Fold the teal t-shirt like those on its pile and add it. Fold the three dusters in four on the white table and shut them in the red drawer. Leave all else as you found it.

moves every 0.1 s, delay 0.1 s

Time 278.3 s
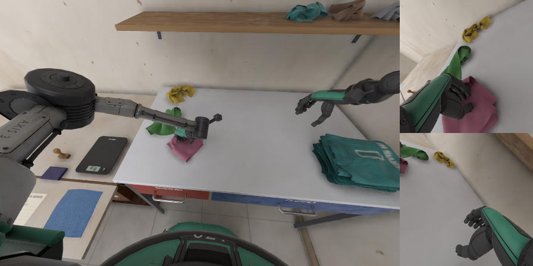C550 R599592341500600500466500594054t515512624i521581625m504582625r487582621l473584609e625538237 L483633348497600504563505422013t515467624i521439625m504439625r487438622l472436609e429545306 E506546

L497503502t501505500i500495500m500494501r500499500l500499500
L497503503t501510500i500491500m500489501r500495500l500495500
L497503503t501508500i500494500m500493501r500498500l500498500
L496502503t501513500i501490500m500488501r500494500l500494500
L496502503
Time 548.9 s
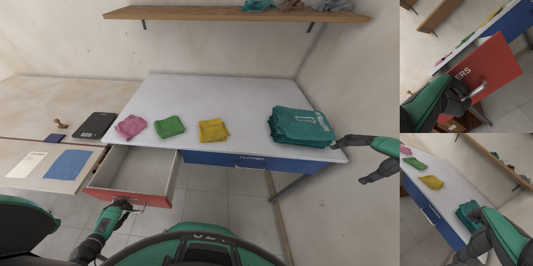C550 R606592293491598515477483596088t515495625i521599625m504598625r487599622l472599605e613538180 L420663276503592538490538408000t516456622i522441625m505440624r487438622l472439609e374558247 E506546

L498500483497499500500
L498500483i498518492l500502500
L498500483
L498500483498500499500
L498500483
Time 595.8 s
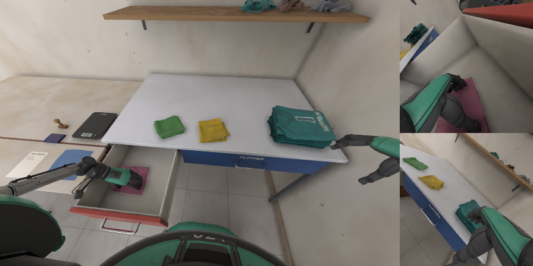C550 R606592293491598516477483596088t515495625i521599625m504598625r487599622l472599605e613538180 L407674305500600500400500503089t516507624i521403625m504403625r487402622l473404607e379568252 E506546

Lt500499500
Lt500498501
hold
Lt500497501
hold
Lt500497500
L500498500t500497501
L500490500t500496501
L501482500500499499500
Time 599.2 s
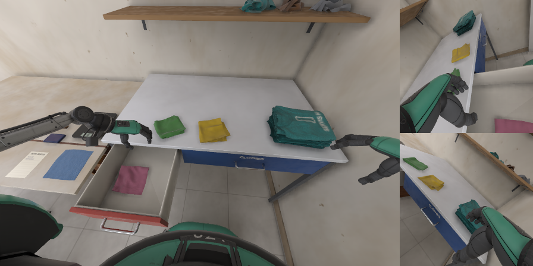C550 R606592293491598515477483596088t515495625i521599625m504598625r487599622l472599605e613538180 L432620335501600500410501456059t515489624i521416625m504416625r488415622l474416611e374550253 E506546

L504493536501498499500t500495500i500503500m500503500l499499498
L503496533501498499500t500502500i500501500m500502500l499498498e515518523
L503498532501498499500t500501500r500501500l499495498e515514523
L503499529501498499500l499499499
L503499525501499499500
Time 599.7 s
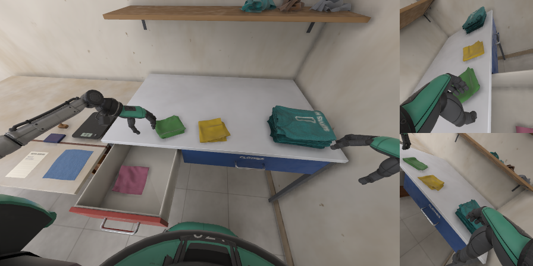C550 R606592293491598515477483596088t515495625i521599625m504598625r487599622l472599605e613538180 L434617352503600501412504452054t515487624i521418625m504418625r488417622l473414609e381561264 E506546

L502499516
L501499506501500499500
hold
hold
hold
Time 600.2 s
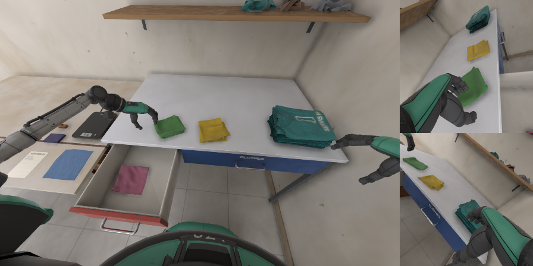C550 R606592293491598515477483596088t515495625i521599625m504598625r487599622l472599605e613538180 L435617358505600502413505452054t515487624i521418625m504418625r488418622l472416609e385564269 E506546

L504505506499499502500
L508511511498499504500
L510515513498499505500
L509514511498499505500
L508513509498499504500
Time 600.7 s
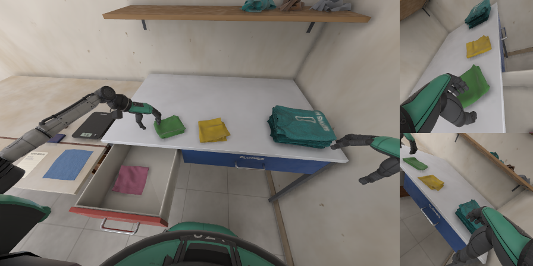C550 R606592293491598515477483596088t515495625i521599625m504598625r487599622l472599605e613538180 L437621361500600500413500451054t515487624i521418625m504418625r488418622l472416609e389567273 E506546

L508513507498500504500
L506514505498500504500
L505514503
L504513502499500502500
L504512502499500502500
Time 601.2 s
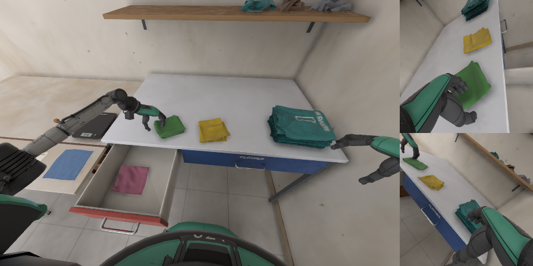C550 R606592293491598515477483596088t515495625i521599625m504598625r487599622l472599605e613538180 L440628364494600496414493450054t515487624i521418625m504418625r488418622l472416609e394569278 E506546

L503509501
L500508500
L500506500
L500505500
hold
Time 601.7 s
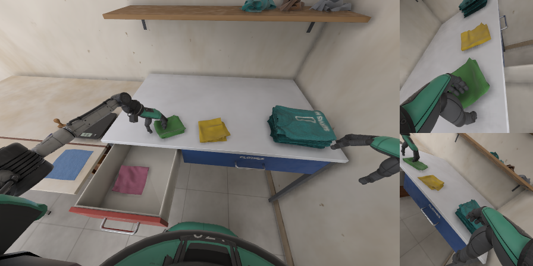C550 R606592293491598515477483596088t515495625i521599625m504598625r487599622l472599605e613538180 L441632365493600496414491450054t515487624i521419625m504419625r488418622l472416609e397571279 E506546

hold
L499503498500496501500
L499503495500492501500
L499503493499490500500
L498503492499490500500
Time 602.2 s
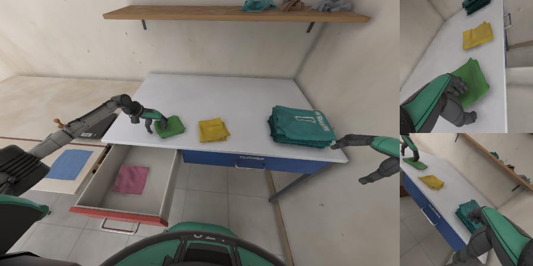C550 R606592293491598515477483596088t515495625i521599625m504598625r487599622l472599605e613538180 L441632364493600496417492445054t515487624i521419625m504418625r488418622l472416609e395571278 E506546

L498504491499489501500
L499504490499489501500
L499504489499488500500m500501501
L500504489499486500500
L500503488498485501500m500502501
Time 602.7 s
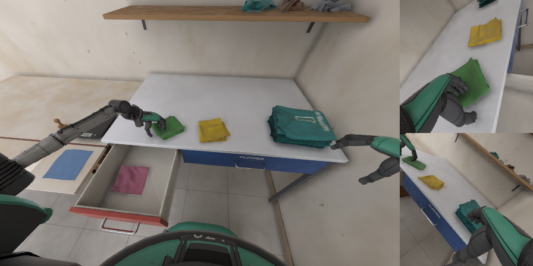C550 R606592293491598516477483596088t515495625i521599625m504598625r487599622l472599605e613538180 L441633360495600495429493430055t515487624i521418625m504418625r488418622l472416609e391570273 E506546

L501504487498485501500
L502504486498485501500
L502504487499485501500
L503504487499486500500i501500500
L502504487500487500500e493496492
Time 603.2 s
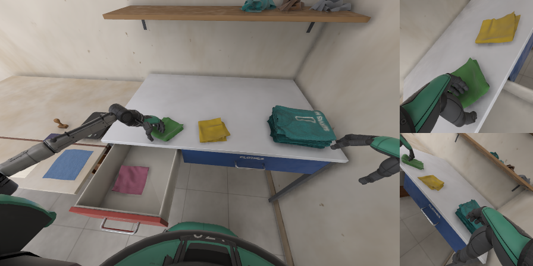C550 R606592293491598516477483596088t515495625i521599625m504598625r487599622l472599605e613538180 L442632354496600494449493414054t515487624i521419625m504419625r488418622l472416609e387569268 E506546

L503504487501488499500
L503505488501488499500
L503505488501488499500
L503505488501488500500
L502506487504489499500i500499500
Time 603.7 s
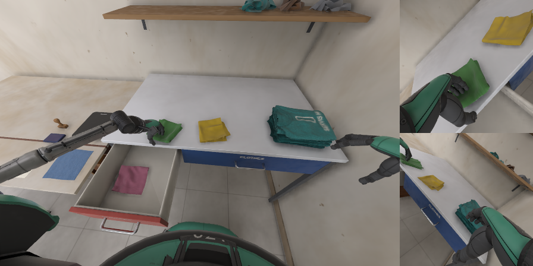C550 R606592293491598516477483596088t515495625i521599625m504598625r487599622l472599605e613538180 L444633349499600498468498405054t515487624i522419625m504419626r488418622l472416609e384568264 E506546

L501507486507491498500t500501500i499499500m499500500
L501508485509493498500
L501508485510493498500i499499500l500499500
L501508486510493498500m500501500r500499500
L500509487510493497500t500501500i500499500
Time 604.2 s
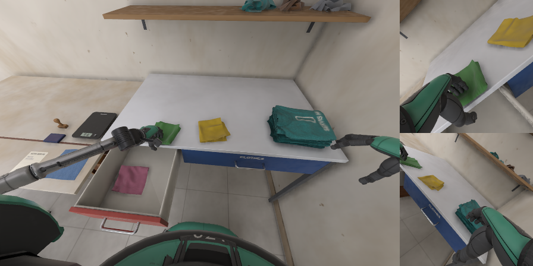C550 R606592293491598516477483596088t515495625i521599625m504598625r487599622l472599605e613538180 L445634344502599514481514403056t515488624i520417625m503417625r488418622l472415609e381568257 E506546

L500509488511495498500m501502500
L499509488512496498500t500501500i501500500
L499509488512497498500
L499509489512498498500t500501500r500499500l500499500
L500509490512498499500m500505500
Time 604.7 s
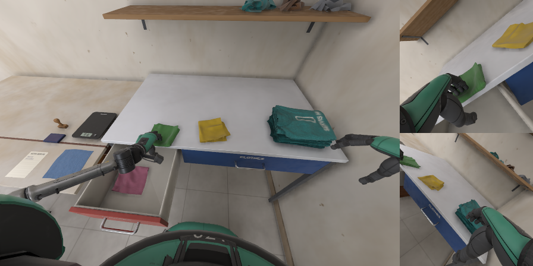C550 R606592293491598516477483596088t515495625i521599625m504598625r487599622l472599605e613538180 L446636340504594535489535407059t515489624i521416625m504414625r488417622l472415609e380571248 E506546

L499508492512498498500e504510485
L499508493511498498500
L499507494510499499500i500502500m500506500
L499507494509500499500
L499507494509500499500m500506500
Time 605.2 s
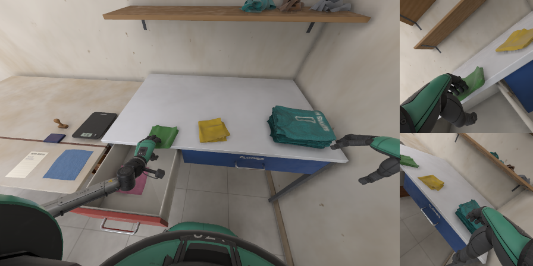C550 R606592293491598516477483596088t515495625i521599625m504598625r487599622l472599605e613538180 L446638337505584553491553416059t515490624i521416625m504415625r488416622l472414609e382576241 E506546

L499507495509500499500m500506500
L499507496509499499500i499502500
L499505497i499503500m501507499
hold
hold
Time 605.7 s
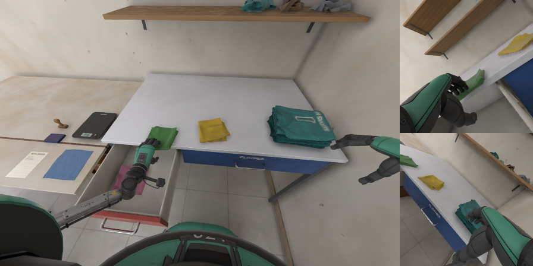C550 R606592293491598516477483596088t515495625i521599625m504598625r487599622l472599605e613538180 L446640336506576564492565424059t515490624i521416625m504416626r488416622l472414609e384581236 E506546

Lm500507499
Li500503500
L500503500t500499500i500501500m499502500r500504500l500504500
L500502501t501494500i500503500r500506500l500506500
L500502502t500498500i500502500m499500500r500502500l500503500
L500501504t500496500i500505500r500502500l500502500
L500500504t500496500i500505500r500504500l500503500
L500500504m501500500
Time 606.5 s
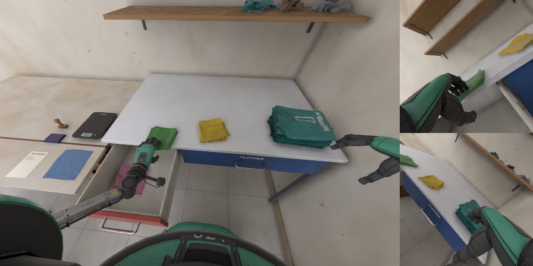C550 R606592293491598516477483596088t515495625i521599625m504598625r487599622l472599605e613538180 L446639337506576564492564424054t515486625i521418625m503416625r488420622l472419609e385581236 E506546

L500499503t500496500i500505500r500505500l500505500
L500499503t500496500i500505500r500504500
L500499503t500496500i500505500r500505500l500505500
L500499503t500496500i500505500r500505500
L500499502t500496500i500505500r500505500l500505500
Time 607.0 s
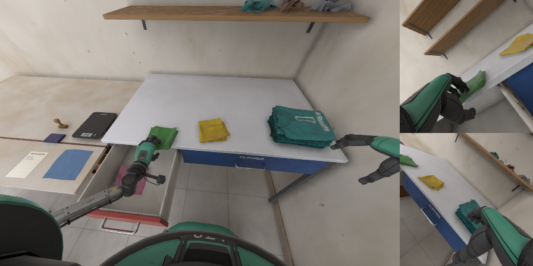C550 R606592293491598516477483596088t515495625i521599625m504598625r487599622l472599605e613538180 L446638338506577564492564424045t515479625i521423625m504416625r488426622l473426609e385581237 E506546

L500499502t500496500i500505500r500505500
L500498502t500496500i500506500r500506500l500505500
Lt500496500
L500498501t500496500i500505500r500506499l500504500
L500498501t500496500i500505500
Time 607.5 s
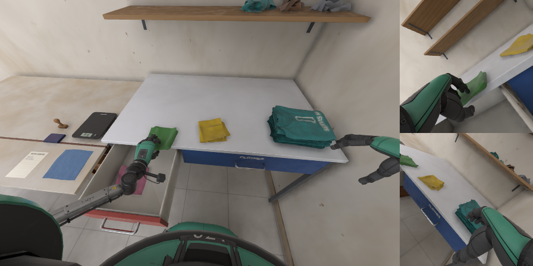C550 R606592293491598515477483596088t515495625i521599625m504598625r487599622l472599605e613538180 L446637339506577564492564424036t516474625i521429626m504416625r488432622l473432609e385581237 E506546

L500497501t499496500i500506500r500505499l500504500
L500497501t499496500i500506500
L499497501t500496500i500506500r500504500l500504500
L499497501t500496500i500507500
L500496500t500496500i500507500r500504500l500503500
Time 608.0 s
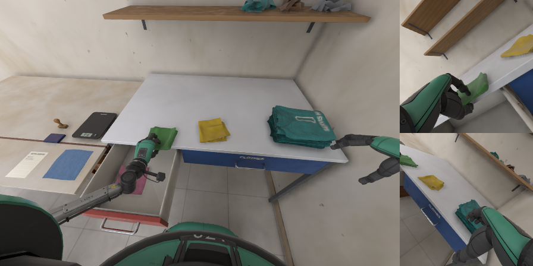C550 R606592293491598515477483596088t515495625i521599625m504598625r487599622l472599605e613538180 L446636339506577564492564424027t515468625i521436626m504416625r488438621l473437609e384580237 E506546

L500495500t501489497i500507498m500504500r500494500l500493500
L500495499t502478491i500513495m500509499r500495500l500494500
L500495499t503471486i499516493m500511498l500496500
L500496499t503477489i499514494
Li499515494m500504499r500501500
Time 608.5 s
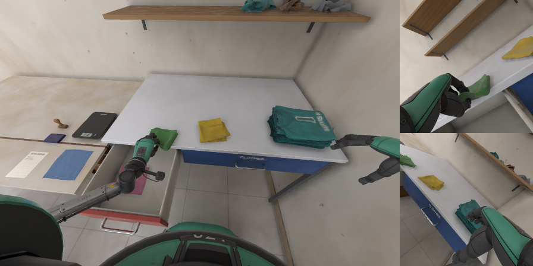C550 R606592293491598515477483596088t515495625i521599625m504598625r487599622l472599605e613538180 L446634339506577564492564424007t515455621i521442625m504426624r487435621l473433609e383579237 E506546

L500498500t504480490i499516494m500502500l500501500
L500499500i499517493m500502500r500502500
Lt504481490i499518493l500502500
Lt504481490r500502500
Lm500501500
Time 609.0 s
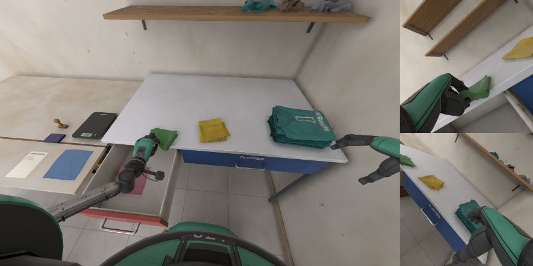C550 R606592293491598515477483596088t515495625i521599625m504598625r487599622l472599605e613538180 L446633339506577564492564424003t514452620i522441625m504429623r487436622l473435609e383578237 E506546

Lt504482491
hold
Li497519493r500501500l500501500
Lt505483491m500501500
L500499500t505482491
L500493499498501500500i498520492r500501500
L499486497496501500500m500501500l500501500
L499481495494500501500r500501500
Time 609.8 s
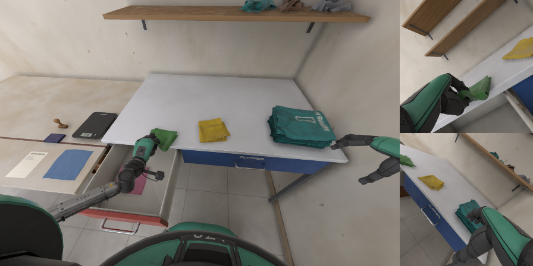C550 R606592293491598515477483596088t515495625i521599625m504598625r487599622l472599605e613538180 L446632339506577563492563423000t513450620i523441626m505430623r487438622l473436609e382578238 E506546

L499480494493500501500t505483491m500502500r500501500
L499477494492500500500r500502500l500501500
L499475493491500499500i495517493
L499476492490500498500i495517493
L499479491490501498500
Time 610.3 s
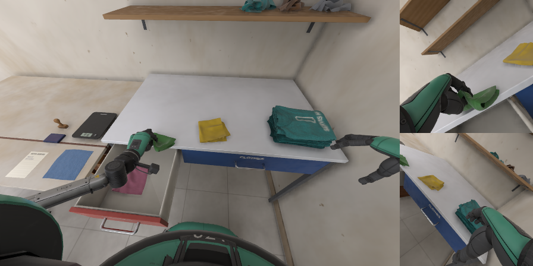C550 R606592293491598515477483596088t515495625i521599625m504598625r487599622l472599605e613538180 L446622336506585553492553416000t510446618i525445625m505431624r487440622l473438609e376566241 E506546

L498485490491502499500t508485492m500502499l499501500
L498490489492502499500i496518492
L498494489493502498500t509484492r500501500
L499497490494503498500
L499504491494503499500t513484493i503520492
